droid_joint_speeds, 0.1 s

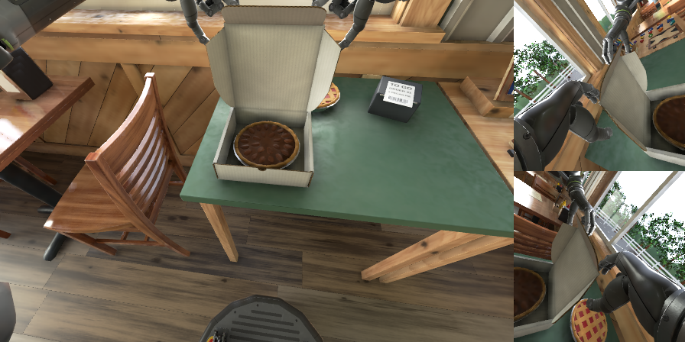R joints 134 26 -126 64 -8 40 124, 674 -70 260, 21 36 -91, 46 79 41, 62, tips 15 8 124, 23 85 126, 6 86 126, -10 40 66, -21 39 60. L joints 121 39 -99 62 -37 53 133, 674 157 259, 21 -35 -91, -46 79 -41, 62, tips 15 -9 124, 23 -86 126, 6 -86 125, -10 -40 66, -21 -39 60. Torso joints 171. Base. Camera 166 11 441, 59 9 -80, 12 -99 -2

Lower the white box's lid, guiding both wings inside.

[0.25, 0.25, -0.12, 0.73, -0.07, -0.39, 0.12, 0.35, 0.000, 0.000, 0.000, 0.000, 0.000, 0.000, 0.000, 0.000, 0.000, 0.000, 0.000, 0.000, 0.000, 0.000, 0.000, 0.14, 0.35, -0.12, 0.75, -0.15, -0.31, 0.30, 0.35, 0.000, 0.000, 0.000, 0.000, 0.000, 0.000, 0.000, 0.000, 0.000, 0.000, 0.000, 0.000, 0.000, 0.000, 0.000, 0.000, 0.000, 0.000, 0.00]
